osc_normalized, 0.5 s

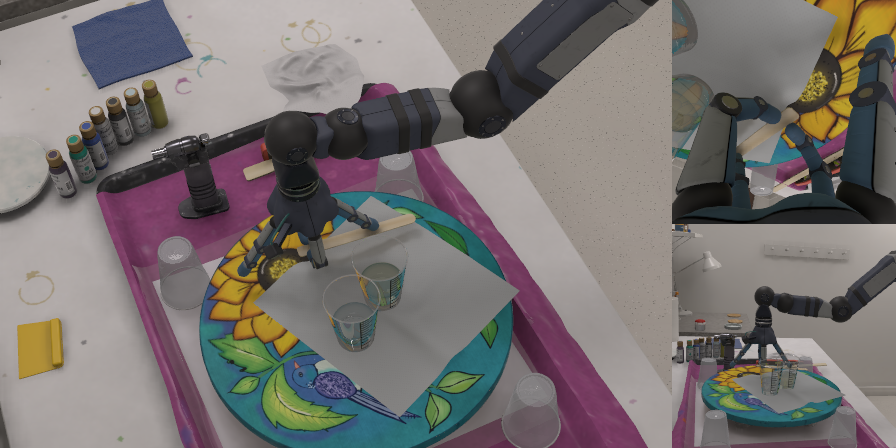R 409 -295 116, 0 0 -100, -51 -86 0, 13, tips 0 -16 133, 104 0 138, 0 13 133, -102 0 139. Base. Camera 1085 429 1472, -43 -42 -80, -62 78 -8

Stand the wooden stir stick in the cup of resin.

[0.139, 0.088, 0.466, -0.223, -0.326, 0.095, 1.00, 0.000, 0.000, 0.000, 0.000, 0.000, 0.000, 0.000, 0.000, 0.000, 0.000, 0.000, 0.000, 0.000, 0.000, 0.000]
